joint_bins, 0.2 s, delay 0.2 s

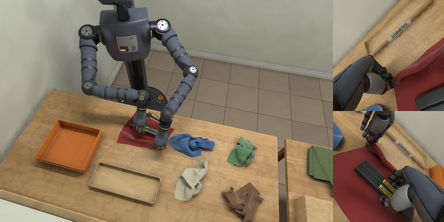R joints 68 5 -90 84 32 -90 97, 555 49 33, -1 0 -100, 96 -28 -1, 34, tips 18 28 124, 21 78 125, 3 75 126, -12 72 122, -27 71 109. L joints 68 28 -76 67 62 -49 15, 692 132 45, 0 0 -100, -89 45 0, 0, tips 14 -37 126, 21 -51 126, 4 -50 126, -13 -47 121, -28 -49 109. Torso joints 682. Base. Camera 1194 135 1219, -53 5 -85, 11 99 -1

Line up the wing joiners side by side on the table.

126 120 129 114 127 126 133 52 128 128 128 128 128 128 128 128 128 128 128 128 128 128 128 127 118 133 105 145 131 95 0 128 128 128 128 128 128 128 128 128 128 128 128 128 128 128 128 128 128 128
